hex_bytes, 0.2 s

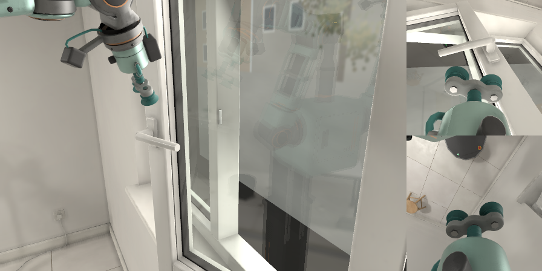R -248 15 33, 0 100 0, 30 0 95, 40. L -109 81 543, 15 87 47, -45 -37 81, 40. Camera 1651, -1 29 96, 100 2 0

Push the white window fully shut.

8008008008008008000008508BF8A38DA6BB705000
